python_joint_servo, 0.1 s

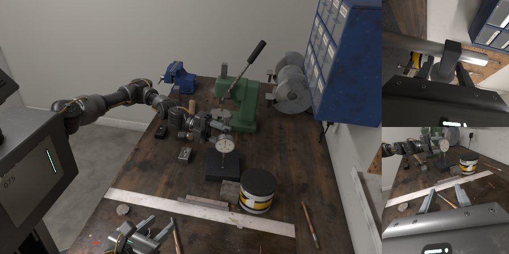R joints 82 46 -68 119 -34 1 -95, 533 -49 134, 29 91 -30, 96 -27 13, 46. L joints 65 70 -65 119 -1 -28 -8, 644 331 145, 94 -34 0, 0 0 100, 54. Torso joints 598. Camera 703 -422 721, -19 79 -58, 97 24 0
right.servo_j([1.428, 0.796, -1.184, 2.082, -0.600, 0.015, -1.659])
right.gripper.move(0.046)
left.servo_j([1.133, 1.226, -1.142, 2.083, -0.021, -0.483, -0.131])
left.gripper.move(0.054)
torso.move(0.598)

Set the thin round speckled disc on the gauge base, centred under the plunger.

right.servo_j([1.430, 0.797, -1.182, 2.087, -0.601, 0.013, -1.656])
left.servo_j([1.118, 1.278, -1.135, 2.138, -0.010, -0.488, -0.120])
left.gripper.move(0.057)
